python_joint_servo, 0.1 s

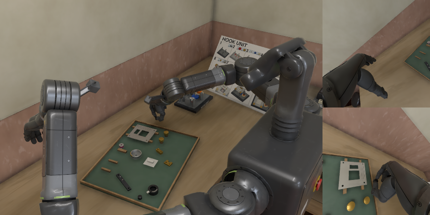R joints 92 39 -95 97 52 -79 85, 571 -189 77, 0 1 -100, 93 -35 0, 3, tips 17 33 106, 18 58 108, 7 44 66, -10 42 59, -21 41 54. L joints 88 57 -42 102 71 -105 33, 480 334 325, 0 0 -100, -100 0 0, 96, tips 15 12 123, 21 -106 124, 4 -106 125, -13 -107 122, -28 -104 102. Torso joints 288. Base. Camera -129 634 845, 53 -65 -55, -78 -63 -1
right.servo_j([1.599, 0.678, -1.658, 1.692, 0.900, -1.372, 1.479])
right.gripper.move(0.003)
right.move_thumb(0.017, 0.033, 0.106)
right.move_index(0.018, 0.058, 0.108)
right.move_middle(0.007, 0.044, 0.066)
right.move_ring(-0.010, 0.042, 0.059)
right.move_little(-0.021, 0.041, 0.054)
left.servo_j([1.540, 0.997, -0.725, 1.772, 1.243, -1.835, 0.571])
left.gripper.move(0.096)
left.move_thumb(0.015, 0.012, 0.123)
left.move_index(0.021, -0.106, 0.124)
left.move_middle(0.004, -0.106, 0.125)
left.move_ring(-0.013, -0.107, 0.122)
left.move_little(-0.028, -0.104, 0.102)
torso.move(0.288)
base.move(0.000, 0.000, 0.000)

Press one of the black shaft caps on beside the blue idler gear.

right.servo_j([1.609, 0.792, -1.660, 1.692, 0.910, -1.359, 1.442])
right.gripper.move(0.001)
right.move_thumb(0.018, 0.034, 0.105)
right.move_index(0.019, 0.055, 0.106)
right.move_little(-0.021, 0.040, 0.054)
left.servo_j([1.541, 0.996, -0.725, 1.771, 1.242, -1.836, 0.571])
